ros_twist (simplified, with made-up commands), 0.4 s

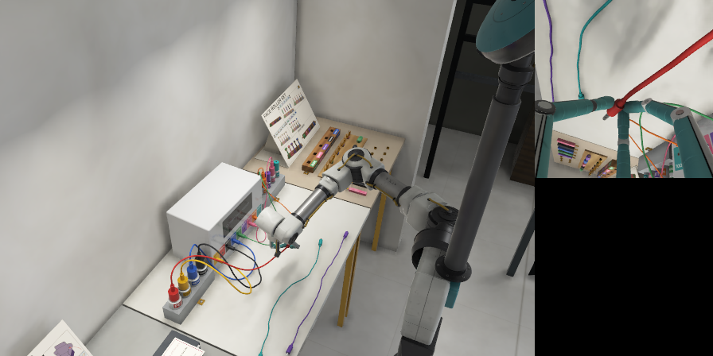R 554 -259 961, 1 -52 -85, 99 -11 8, 6, tips 0 -20 198, 3 2 199, -4 2 200. Base. Camera 20 981 2341, 35 -70 -62, -90 -44 0

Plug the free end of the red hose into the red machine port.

twist: {linear: {x: 0.033, y: 0.045, z: 0.086}, angular: {x: -0.03, y: 0.04, z: 0.70}}
gripper: {position: 0.026}
thumb: {thumb_x: 0.000, thumb_y: 0.000, thumb_z: 0.000}
index: {index_x: 0.000, index_y: 0.000, index_z: 0.000}
middle: {middle_x: 0.000, middle_y: 0.000, middle_z: 0.000}
cmd_vel: {linear: {x: 0.000, y: 0.000}, angular: {z: 0.000}}
